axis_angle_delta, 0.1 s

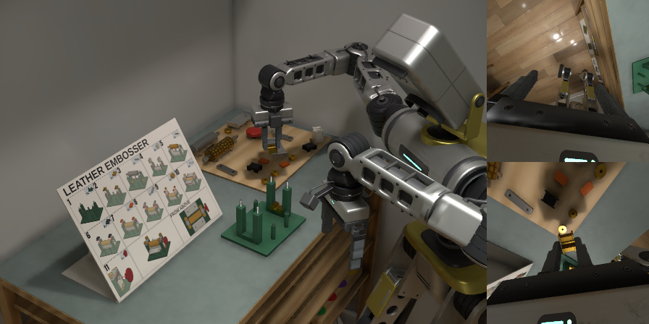R 272 -461 139, -1 -1 -100, -100 9 0, 27. L 369 165 264, 0 0 -100, 0 -100 0, 110. Base. Camera 862 1045 1045, -27 -81 -51, -95 32 -1

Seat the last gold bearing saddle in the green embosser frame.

right position: 3.3 5.1 0.9; rotation: 0.05 -0.02 1.00 10.6; gripper: 0.0
left position: 0.0 0.0 0.0
base: 0.0 0.0 0.0
